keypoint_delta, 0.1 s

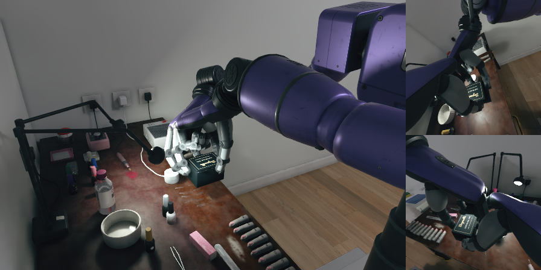R 5 518 788, 30 78 -55, -87 -1 -49, 96, tips 26 21 218, 41 142 220, 11 143 219, -18 75 98, -39 73 89. L 26 495 774, 2 100 -4, 70 -4 -71, 45, tips 26 -32 217, 27 -130 219, 11 -75 117, -17 -71 105, -37 -71 95. Camera 644, 1 46 89, 100 -2 0

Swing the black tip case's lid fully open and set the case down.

R500500500487500493512501508t502538495i498481498m500482497r500500500l501499500 L504496493482504523503496502t503464493i504537492m501500495r499499495l500499496
